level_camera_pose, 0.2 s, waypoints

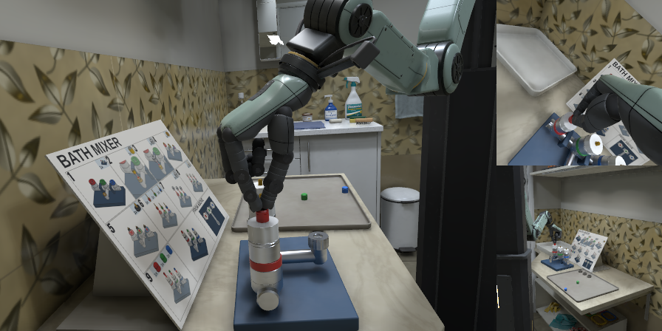R 5 152 449, 0 100 -1, -99 0 -16, 0, tips 19 48 148, 22 63 150, 8 52 83, -13 49 73. Base. Camera 337, -2 23 97, 100 7 0
R501538362500600499401500484000t500500500i500500500m500500500r500500500 B500500500

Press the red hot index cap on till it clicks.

R502540362t501507497i502493498m500500499r500501499
